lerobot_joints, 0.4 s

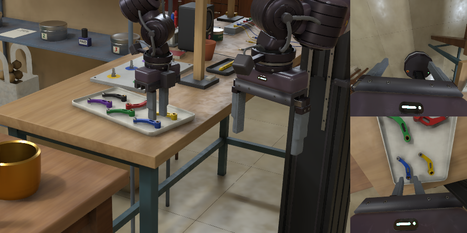R joints 30 53 -82 98 -48 -37 27, 295 -230 43, 0 0 -100, -100 -1 0, 26. L joints 8 -7 14 92 -47 -102 33, 472 217 182, 0 0 -100, 0 -100 0, 110. Torso joints 945. Base. Camera 1220 732 578, -66 -65 -38, -70 71 2
{"right_j1.pos": 30.2, "right_j2.pos": 53.4, "right_j3.pos": -82.0, "right_j4.pos": 98.1, "right_j5.pos": -47.7, "right_j6.pos": -36.7, "right_j7.pos": 26.6, "right_grip.pos": 23, "left_j1.pos": 8.1, "left_j2.pos": -7.3, "left_j3.pos": 13.8, "left_j4.pos": 92.5, "left_j5.pos": -46.7, "left_j6.pos": -102.4, "left_j7.pos": 33.1, "left_grip.pos": 100, "t1.pos": 944.9, "forward.pos": 0.0, "left.pos": 0.0, "turn_left.pos": 0.0}

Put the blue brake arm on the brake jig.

{"right_j1.pos": 29.5, "right_j2.pos": 51.7, "right_j3.pos": -82.6, "right_j4.pos": 94.8, "right_j5.pos": -45.3, "right_j6.pos": -36.1, "right_j7.pos": 24.4, "right_grip.pos": 23, "left_j1.pos": 8.1, "left_j2.pos": -7.3, "left_j3.pos": 13.8, "left_j4.pos": 92.5, "left_j5.pos": -46.6, "left_j6.pos": -102.4, "left_j7.pos": 33.1, "left_grip.pos": 100, "t1.pos": 944.9, "forward.pos": 0.0, "left.pos": 0.0, "turn_left.pos": 0.0}
